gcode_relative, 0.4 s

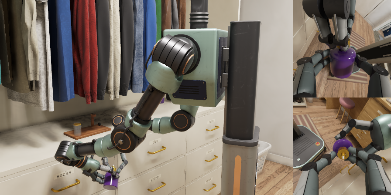R 423 -18 732, -22 73 -65, 76 54 35, 30, tips 0 -24 146, 12 23 146, -12 23 147. L 417 21 708, -52 -57 -64, -84 21 50, 53, tips 0 36 145, 12 -34 146, -12 -34 146. Base. Camera -173 1046 1298, 37 -91 -20, -92 -38 0

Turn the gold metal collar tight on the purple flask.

T1 G91 G1 X1.7 Y-0.8 Z-1.4 A0.6 B-35.8 C31.8 S30.3
T2 G91 G1 X0.0 Y0.0 Z0.0 A0.0 B0.0 C0.0 S38.1
